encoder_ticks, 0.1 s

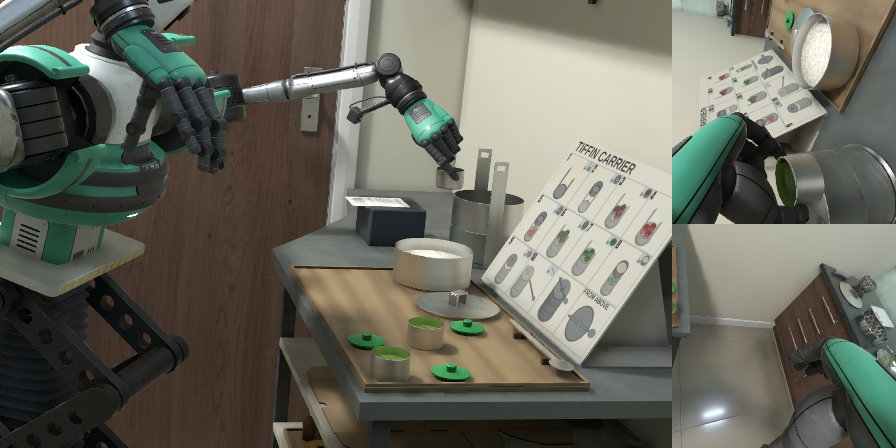R joints 118 100 -55 137 -81 102 -133, 327 -335 311, -1 0 -100, 98 -18 -1, 96, tips 15 -12 123, 21 106 124, 4 106 125, -13 107 122, -28 104 102. L joints 141 106 -114 93 111 -65 -95, 477 561 168, 56 28 -78, -41 91 3, 31, tips 15 -13 124, 15 -75 125, 6 -45 63, -10 -43 56, -22 -42 50. Torso joints 185. Base. Camera 838 -1458 535, -26 94 -23, 95 29 8
3390,3184,1422,3605,1128,3209,531,96,15,-12,123,21,106,124,4,106,125,-13,107,122,-28,104,102,3653,3258,755,3103,3316,1308,964,31,15,-13,124,15,-75,125,6,-45,63,-10,-43,56,-22,-42,50,185,0,0,2048

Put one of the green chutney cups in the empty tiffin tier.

3390,3184,1422,3605,1127,3209,531,96,15,-12,123,21,106,124,4,106,125,-13,107,122,-28,104,102,3652,3242,748,3087,3324,1315,959,16,16,-29,122,16,-60,122,6,-45,63,-10,-44,55,-21,-41,51,185,0,0,2048
